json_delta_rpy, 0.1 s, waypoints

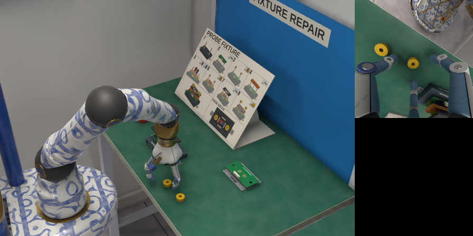R 395 -5 34, -1 1 -100, -15 99 1, 77, tips 0 -46 147, 40 23 147, -40 23 147. Base. Camera -8 -1093 1131, 30 75 -60, 93 -37 0

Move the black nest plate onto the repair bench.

{"arm": {"position": {"x": 5.4, "y": 11.7, "z": 30.7}, "rotation": {"roll": 0.0, "pitch": 0.1, "yaw": 0.0}, "thumb": {"thumb_x": 0.0, "thumb_y": -0.4, "thumb_z": 0.0}, "index": {"index_x": 0.5, "index_y": 0.4, "index_z": 0.1}, "middle": {"middle_x": -0.6, "middle_y": 0.3, "middle_z": -0.1}}, "base": {"forward": 0.4, "left": 0.2, "turn_left": 0.0}}
